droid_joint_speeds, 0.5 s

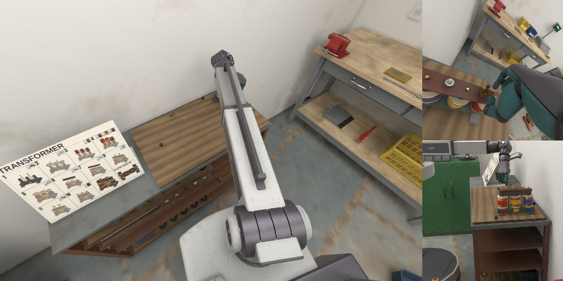R joints 11 91 201 -34 -85 83, 734 -230 178, 2 5 -100, -4 -100 -5, 3, tips 17 31 103, 19 64 105, 7 34 75, -8 29 69, -17 31 60. Torso joints 689. Base. Camera 22 148 837, 54 -18 -82, -32 -95 0

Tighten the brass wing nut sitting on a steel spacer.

[-0.01, 0.02, -0.001, -0.02, -0.02, -0.02, 0.64, -0.005, -0.039, 0.026, -0.005, 0.026, 0.014, 0.000, 0.003, 0.013, 0.000, 0.003, 0.016, -0.002, 0.005, 0.014, 0.000, 0.000, 0.000, 0.000]
